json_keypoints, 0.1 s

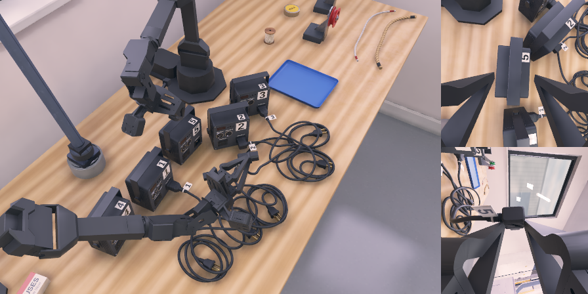R 449 141 177, 18 97 18, -9 -17 98, 26. L 195 181 173, 10 43 -90, 100 -2 10, 55. Camera 700 -362 928, -34 53 -78, 84 54 0
{"right": {"points": [427.5, 25.2, 155.1, 451.2, 145.1, 154.6, 446.9, 137.3, 199.9]}, "left": {"points": [183.9, 129.4, 280.3, 232.8, 180.3, 176.2, 157.8, 181.6, 168.9]}}

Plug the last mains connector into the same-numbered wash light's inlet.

{"right": {"points": [427.4, 25.2, 155.1, 450.7, 144.2, 159.5, 447.4, 138.0, 195.0]}, "left": {"points": [181.9, 130.0, 276.7, 232.2, 181.4, 173.6, 157.4, 183.2, 165.4]}}
